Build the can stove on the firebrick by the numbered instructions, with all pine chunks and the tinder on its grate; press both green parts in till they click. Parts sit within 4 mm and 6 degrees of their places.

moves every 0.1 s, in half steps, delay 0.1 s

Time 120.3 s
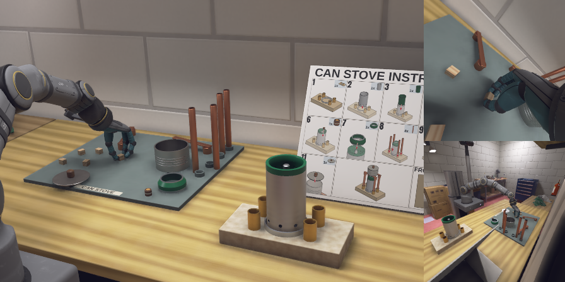C522 R432638585499600500574500567015t512524604i518551606m504552605e400566492

Rt500499500i500499499m500495500
Rt501502500i500496499m500500499
R502498499t501508498i499494498m500500499
R502486499t501512497i499492498m500499499
R502474499t501513496i499492497
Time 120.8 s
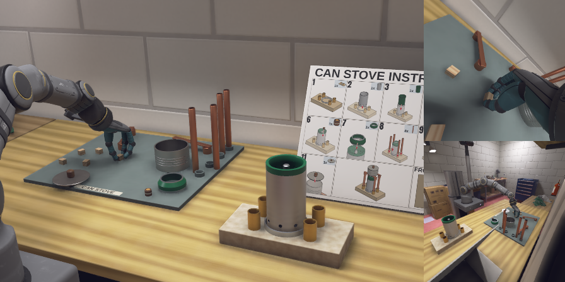C522 R432638585499600500574500567012t512524604i518549606m504549605e400566492

R502454499i499491497m500498499
R502444499i499490496
R502442499i499489496
R502452499t503510498
R502468499
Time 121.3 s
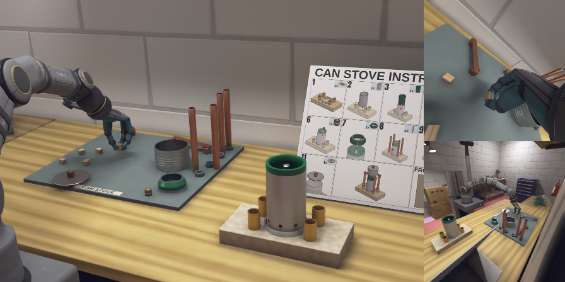C522 R432629585499600500574500567009t511526604i517550606m503547604e400562490

hold
hold
hold
hold
R514488487500502500500
R526478472500506500500
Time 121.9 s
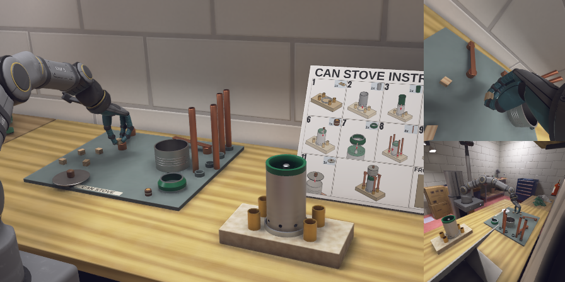C522 R432626585499600500574500567009t511526604i517549606m503547604e400561490

R551462449502510499500
R570456428502512499500
R588450411502514499500
R596450400499516498500
R600452394499518498500
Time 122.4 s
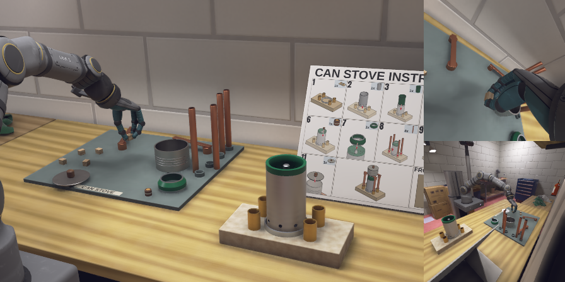C522 R443619574500600502578499563009t511526604i517549606m503547604e401551484

R602456393499518498500
R602460393502518499500
R602462393502518499500
R603464390502518499500
R601466391499518498500
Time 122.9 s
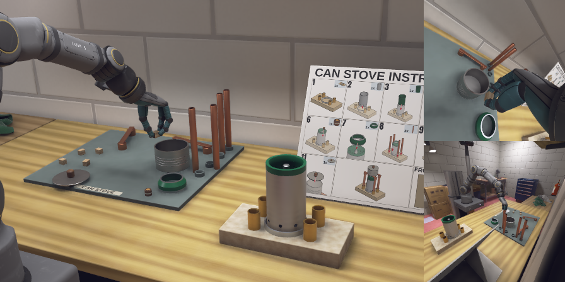C522 R462611553501600502585498553009t511526604i517549606m503547604e405539472

R602468389499518498500
R602468389499518498500t504511497
R602466389501518497500
R599466388501520497500
R597464389501520497500
